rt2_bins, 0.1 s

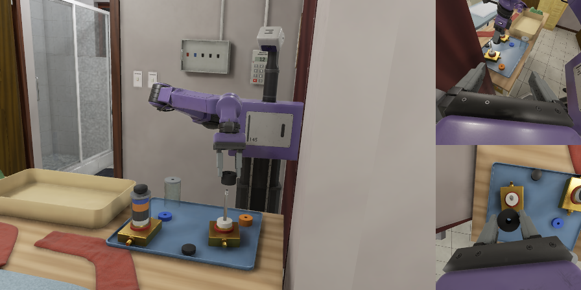R 555 -153 203, 33 7 -94, 19 -98 0, 45. L 392 130 338, 26 -83 -49, -97 -24 -9, 94. Base. Camera 1495 -147 521, -97 -5 -24, -6 100 5

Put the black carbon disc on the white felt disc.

0 137 127 127 128 128 127 143 128 128 128 128 128 128 0 128 128 128
